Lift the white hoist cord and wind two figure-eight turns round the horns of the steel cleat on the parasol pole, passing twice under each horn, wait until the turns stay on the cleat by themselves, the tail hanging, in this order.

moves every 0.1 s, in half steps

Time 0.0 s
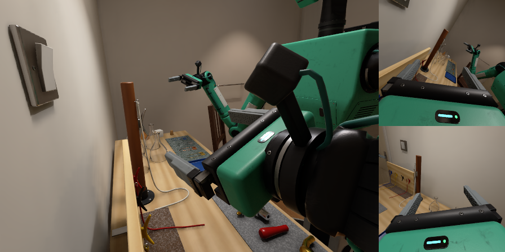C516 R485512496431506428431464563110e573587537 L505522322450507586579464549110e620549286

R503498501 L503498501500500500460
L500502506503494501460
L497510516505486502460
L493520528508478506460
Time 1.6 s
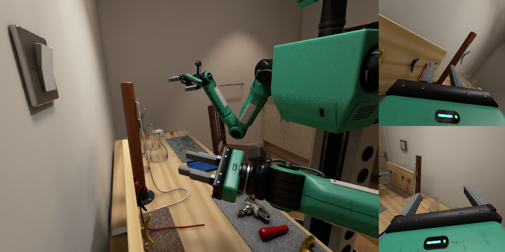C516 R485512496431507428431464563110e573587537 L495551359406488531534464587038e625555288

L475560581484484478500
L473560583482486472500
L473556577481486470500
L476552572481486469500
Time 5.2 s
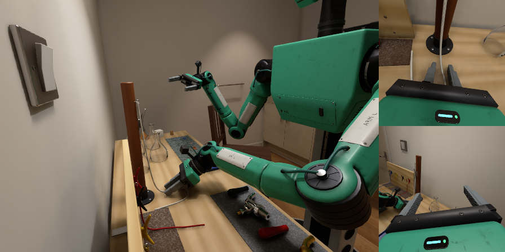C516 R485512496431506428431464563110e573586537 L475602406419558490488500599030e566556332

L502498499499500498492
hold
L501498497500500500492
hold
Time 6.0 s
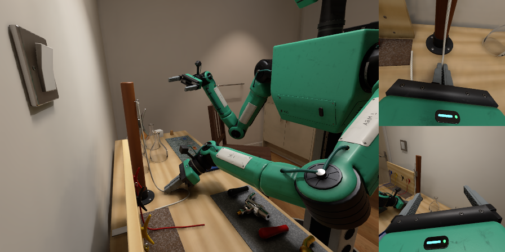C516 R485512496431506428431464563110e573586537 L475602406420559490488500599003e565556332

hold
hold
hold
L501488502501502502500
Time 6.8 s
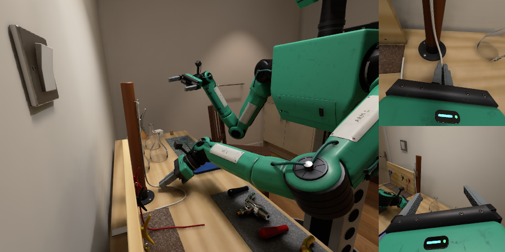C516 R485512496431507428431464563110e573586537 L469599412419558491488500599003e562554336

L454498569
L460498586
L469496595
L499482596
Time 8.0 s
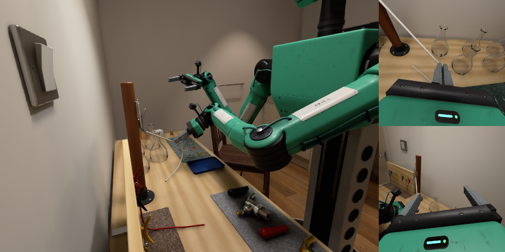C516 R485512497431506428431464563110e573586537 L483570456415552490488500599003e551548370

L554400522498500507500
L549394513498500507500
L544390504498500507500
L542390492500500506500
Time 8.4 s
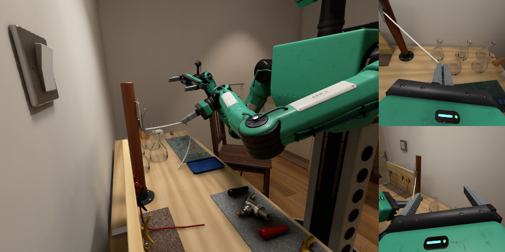C516 R485512497431506428431464563110e573586537 L492548458413548490489500599003e548541372

L542392481500500506500
L538392470498498507500
L535394461498498507500
L532398451500500506500
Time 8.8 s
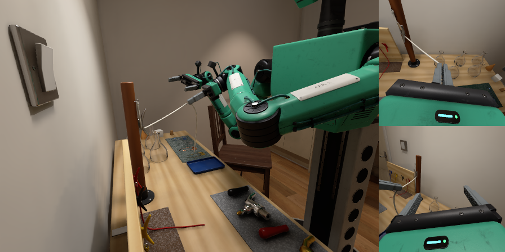C516 R485512496431506428431464563110e573586537 L500527452411544490489500599003e544531370

L531404441500500506500
L527408431e493466456
L524414422499498504500e496460446
L519424413499498504500e499444422
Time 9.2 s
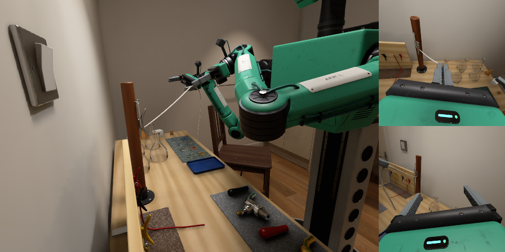C516 R484512496431506428431464563110e573586537 L504508438409541490489500599003e543523360

L516432406e505438410
L514444398e515454402
L509452396e525446394
L499460392e539426379
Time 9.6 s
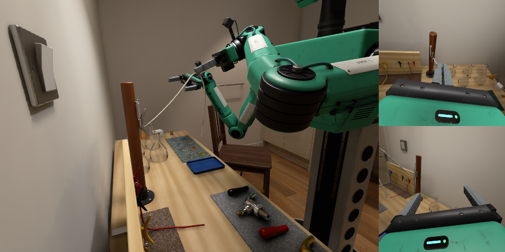C516 R485512496431506428431464563110e573586537 L506498417409540489488500599003e545512340

L492464391499500498500e553418370
L482468392e562446384
L472472393501500497500e557488402
L459478398501500496500e555510420
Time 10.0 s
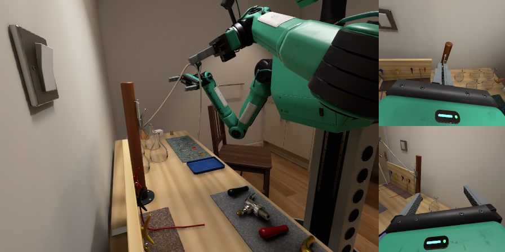C516 R485512496431506428431464563110e573586537 L500492394410542490488500599003e557501316

L449482401e554508429
L441482408501500497500e546506444
L437482416e537510460
L435488427
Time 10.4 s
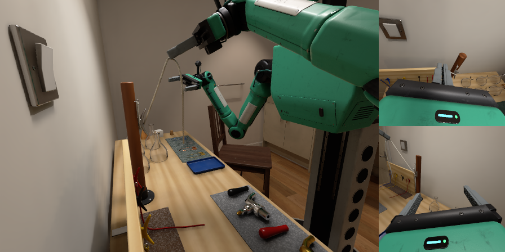C516 R485512496431506428431464563110e573587537 L487488376411544490489500599003e566502304

L439492438
L464496464
L491496486
hold
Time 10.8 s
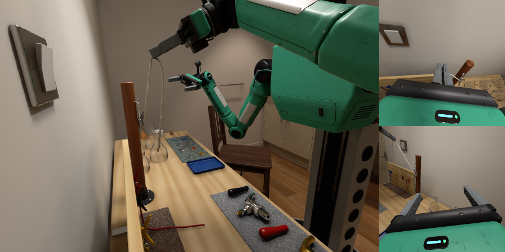C516 R484512496431506428431464563110e573586537 L480488370411544490489500599003e569503301

hold
L504496499
hold
hold
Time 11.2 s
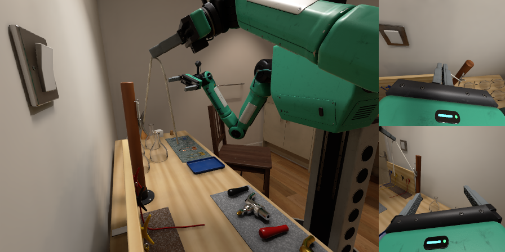C516 R484512496431507428431464563110e573586537 L480488370411544490489500599003e569503301

hold
hold
hold
hold
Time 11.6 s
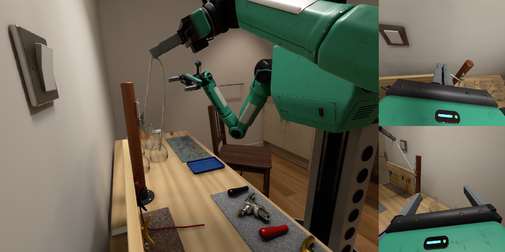C516 R484512496431506428431464563110e573586537 L480488370411544490489500599003e569503301

hold
hold
hold
hold
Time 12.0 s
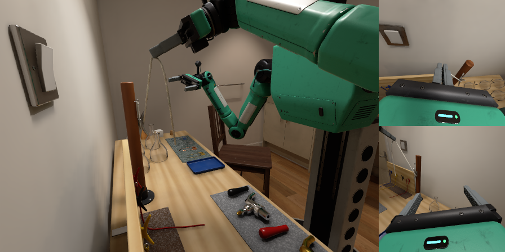C516 R484512496431506428431464563110e573586537 L480488370411544490489500599003e569503301

hold
L471494495
L440488497
L431476526
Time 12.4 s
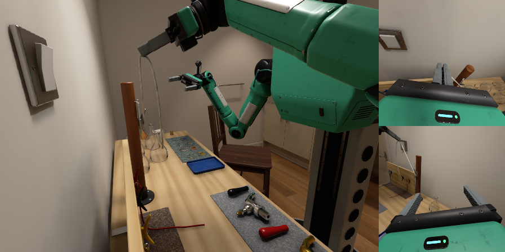C516 R485512496431507428431464563110e573586537 L472487370411544490488500599003e567503303

L440464561
L454458588
L465462601
L468472604
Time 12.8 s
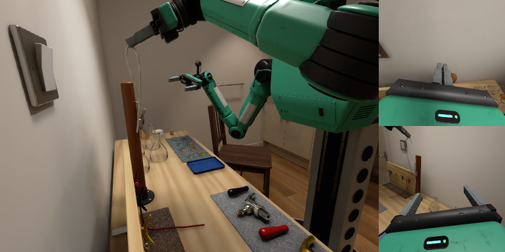C516 R485512497431506428431464563110e573586537 L462479388411544490489500599003e555495319

L464484605
L462498604
L462510606
L465522603
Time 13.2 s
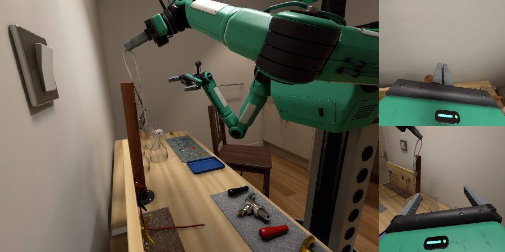C516 R484512496431507428431464563110e573586537 L453480411411544490488500599003e546491339

L467532602
L472546596
L477556594
L490570588
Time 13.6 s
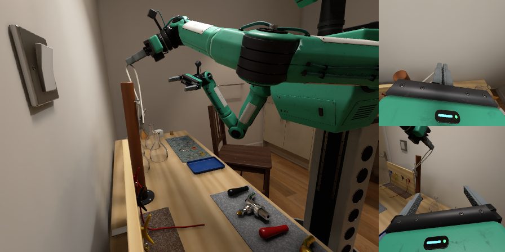C516 R484512496431507428431464563110e573586537 L447491431411544490488500599003e541493357

L502578580
L521588562500500500500
L540592543501500497500
L563588523501500496500
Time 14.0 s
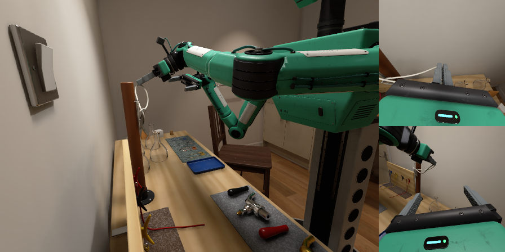C516 R484512497431506428431464563110e573586537 L453509444411544490488500599003e540502366

L577584508501500496500
L577586501501500496500
L566592496500500494500
L544602491500500494500
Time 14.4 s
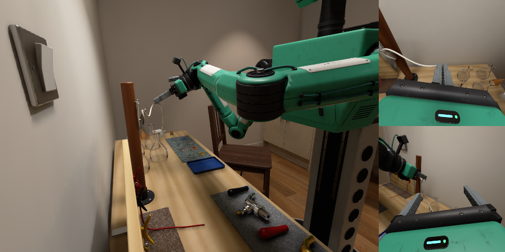C516 R485512496431506428431464563110e573586537 L467528444412547490489500599003e541513361

L523610486502500493500
L513612483502500493500
L516608480500500494500
L533600472501500496500
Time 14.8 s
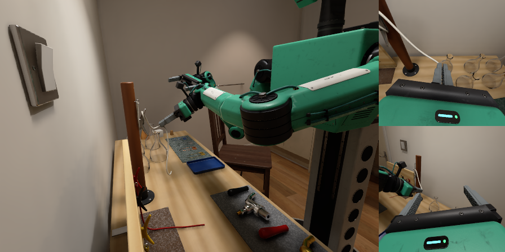C516 R484512496431507428431464563110e573586537 L470552441415551490489500599003e543525357

L547592459
L560574439501500497500
L565554423
L563538411
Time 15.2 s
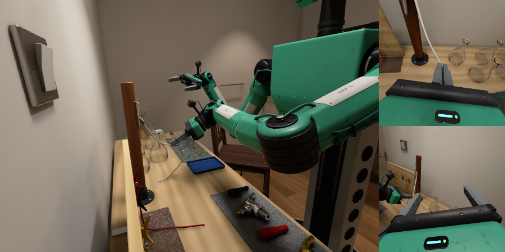C516 R485512496431506428431464563110e573586537 L482566427415552491489499599003e549534344

L556526403
L544514394499498498500
L529502387
L509492385499500498500
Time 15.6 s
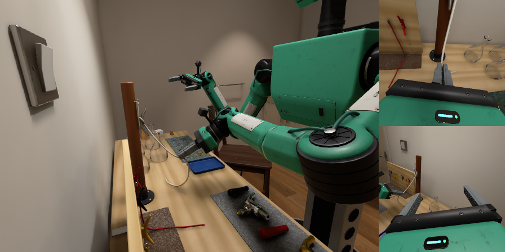C516 R485512496431506428431464563110e573586537 L490569405416553490488500599003e559535323

L492486384
L473484391
L457488398
L437496420
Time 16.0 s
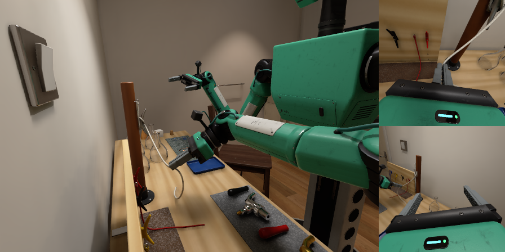C516 R485512496431506428431464563110e573586537 L482567383416554490489500599003e569530306

L425504441
L422504457
L431500464
L459498480500500500500
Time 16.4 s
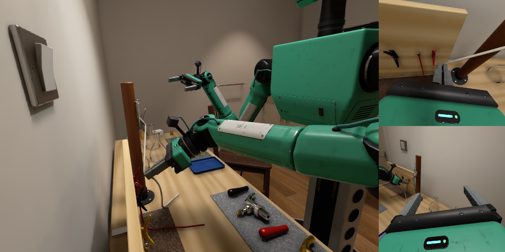C516 R484512496431507428431464563110e573586537 L467568375416553491489500599003e569527306

L487498494
hold
hold
hold
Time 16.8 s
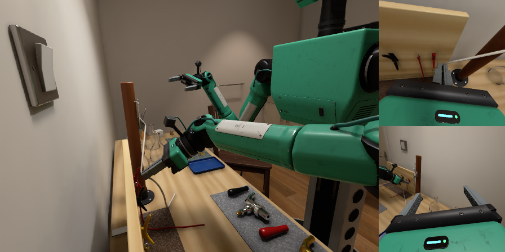C516 R485512496431506428431464563110e573586537 L466568375416554491489500599003e569527306

hold
hold
hold
hold
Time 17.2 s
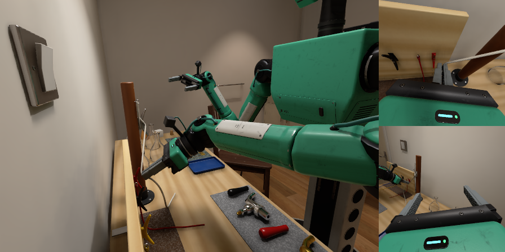C516 R485512496431506428431464563110e573586537 L466568375416554491489500599003e569527306

hold
hold
hold
hold
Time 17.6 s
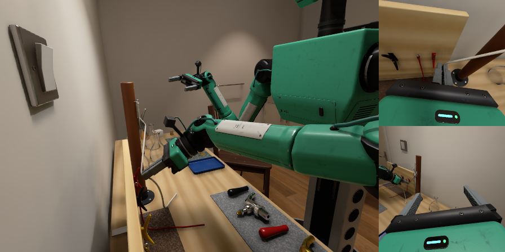C516 R485512496431506428431464563110e573586537 L466568375416554491489500599003e569527306

L486516520
L470532542499500498500
L468538560
L476532565501500497500
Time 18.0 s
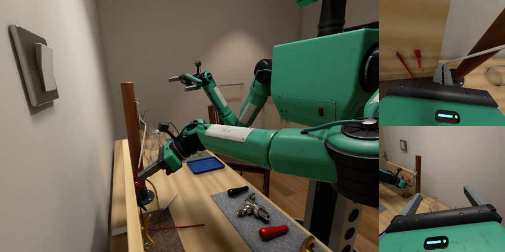C516 R484512497431507428431464563110e573586537 L460574384417554491489500599003e563530314

L499528572
L519522574
L518516570
L503510564
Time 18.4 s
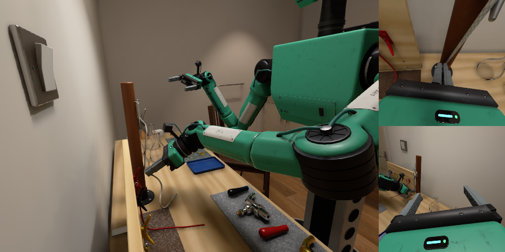C516 R485512496431506428431464563110e573586537 L462579399417555491489500599003e558535325

L488500559
L479494556
L463486553
L450476553500500500500
